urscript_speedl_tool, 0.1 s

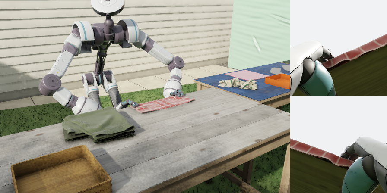R -75 629 1479, 76 6 -65, 4 -100 -3, 95, tips 21 0 153, 30 115 155, 6 115 154. L 220 630 1647, 34 5 -94, -1 100 5, 96, tips 21 0 153, 30 -116 154, 6 -116 154. Base. Camera 1383, -1 33 94, 100 2 0

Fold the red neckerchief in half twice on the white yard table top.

speedl(in_tool([-0.001, 0.032, -0.005, 0.00, 0.00, 0.00]), a=5) # right
rq_move(65) # right
set_thumb([0.001, 0.033, -0.002]) # right
set_index([-0.008, -0.030, 0.000]) # right
set_middle([0.000, -0.020, 0.000]) # right
speedl(in_tool([0.008, -0.059, -0.033, 0.00, 0.00, 0.00]), a=5) # left
rq_move(71) # left
set_thumb([0.000, -0.030, 0.000]) # left
set_index([-0.001, 0.030, -0.009]) # left
set_middle([0.002, 0.020, -0.005]) # left
set_base([0.000, 0.000, 0.00])
